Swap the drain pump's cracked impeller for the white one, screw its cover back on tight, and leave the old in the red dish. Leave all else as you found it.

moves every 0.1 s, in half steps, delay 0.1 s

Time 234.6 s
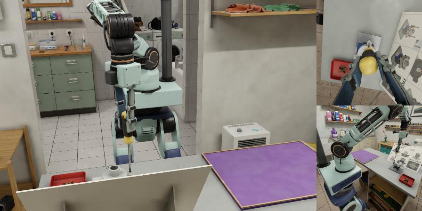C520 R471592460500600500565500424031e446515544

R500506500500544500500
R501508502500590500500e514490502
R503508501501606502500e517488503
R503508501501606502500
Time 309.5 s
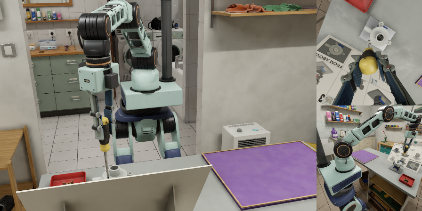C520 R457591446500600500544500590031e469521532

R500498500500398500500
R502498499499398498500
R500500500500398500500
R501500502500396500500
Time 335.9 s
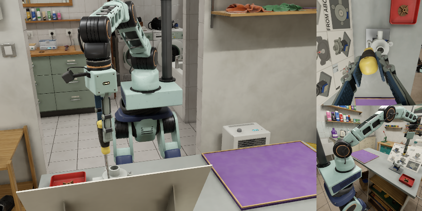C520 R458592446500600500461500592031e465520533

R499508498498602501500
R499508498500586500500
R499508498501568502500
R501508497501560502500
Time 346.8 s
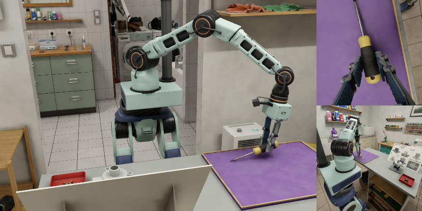C520 R602646523487599497478500598031e544531558

R504522500503500492500
R503514501
hold
hold
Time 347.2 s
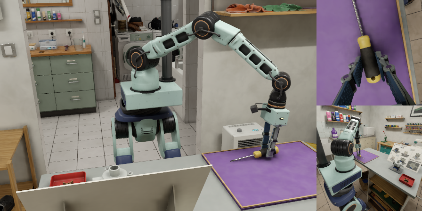C520 R602651523490600498478500598031e543532556

hold
R502500499501502497523
hold
hold
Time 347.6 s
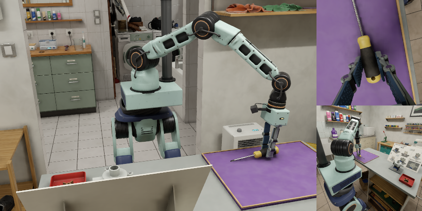C520 R603651524491600498479500598034e543532556

hold
hold
hold
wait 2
R500490500
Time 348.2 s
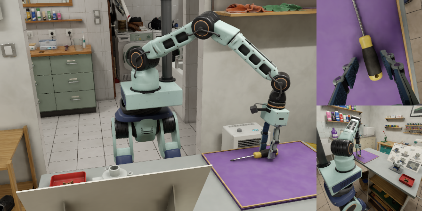C520 R603651523492600498479500598054e543532555

R500474500500500500504
R496448505497500495500
R488428511494498488510
R469412523490498480500
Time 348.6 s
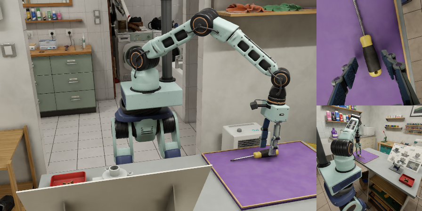C520 R602645524493600498479501598058e541527557

R448410535487500475506
R434412547488500472500
R427422551489498474500
R431438546488498477500
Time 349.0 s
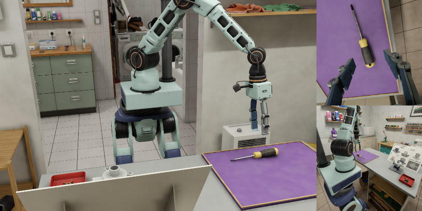C520 R593626531512599488480514597069e522502568

R441452539491500482500
R459468530496500488500
R475482517499500494500
R489494505499500498500
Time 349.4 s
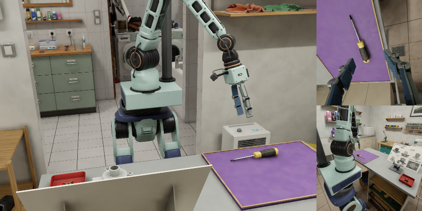C520 R580614540527594481482525595069e504489583

R498498501
hold
hold
hold
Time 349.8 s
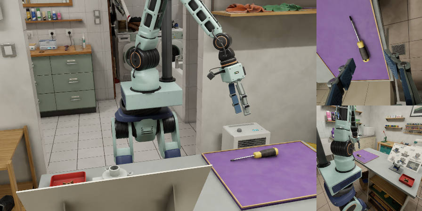C520 R579613540528594480482526595069e502488584

hold
hold
hold
hold
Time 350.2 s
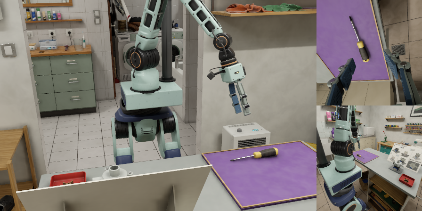C520 R579614540528594480482525595069e503488584

hold
hold
hold
hold
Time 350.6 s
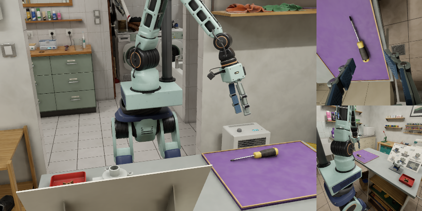C520 R579614540528594480482525595069e503488584

done
